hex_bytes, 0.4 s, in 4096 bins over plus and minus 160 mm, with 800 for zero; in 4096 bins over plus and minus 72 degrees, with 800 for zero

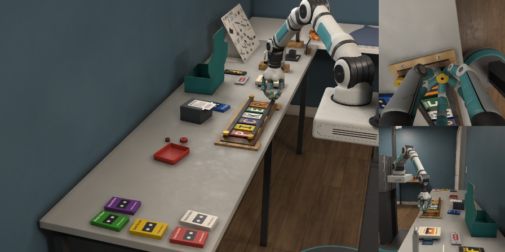R 395 1015 2551, 0 100 0, 3 0 -100, 21, tips 0 -18 146, 17 -6 146, 11 16 147, -10 15 146, -16 -5 146. Base. Camera 1078, 0 42 91, 100 1 0

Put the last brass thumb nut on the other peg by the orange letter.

80980882C7F8807800F6D800800800800800800800800800800800800800800800800800800
